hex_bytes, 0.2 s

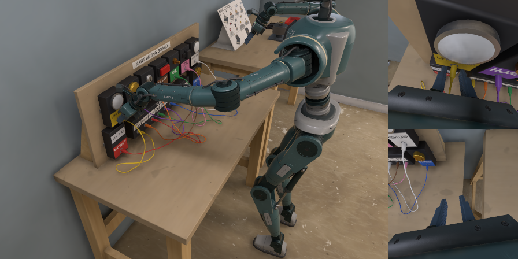R 300 602 1684, -49 86 12, 23 -1 97, 28. L -294 676 1005, -59 75 31, 47 1 88, 28. Base. Camera 882, 0 59 81, 100 1 0

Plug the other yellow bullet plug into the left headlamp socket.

800800800800800800BF78077FC7F7800800800BF8800800800
